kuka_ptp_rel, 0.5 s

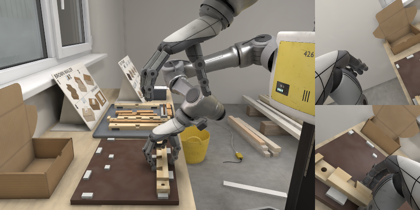R joints 70 30 -85 117 35 -99 113, 581 2 44, 1 -4 -100, 98 -21 2, 47, tips 13 19 134, 26 83 135, 7 82 135, -11 43 71. L joints 94 72 -67 106 -100 80 -123, 603 204 330, 0 0 -100, -100 0 0, 104, tips 9 10 133, 25 -112 135, 6 -113 135, -11 -113 131. Torso joints 611. Base. Camera 743 645 448, -21 -93 -31, -98 22 1

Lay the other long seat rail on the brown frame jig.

R: PTP_REL {A1 4.87, A2 3.96, A3 2.23, A4 3.90, A5 9.42, A6 -6.38, A7 8.97}
R: GRIP(40.5)
R: SET_thumb({thumb_x 1.3, thumb_y 3.8, thumb_z 0.0})
R: SET_index({index_x 0.0, index_y -3.8, index_z 0.0})
R: SET_middle({middle_x 0.0, middle_y -3.3, middle_z 0.0})
L: PTP_REL {A1 -0.06, A2 0.00, A3 -0.02, A4 0.03, A5 -0.05, A6 -0.05, A7 0.03}
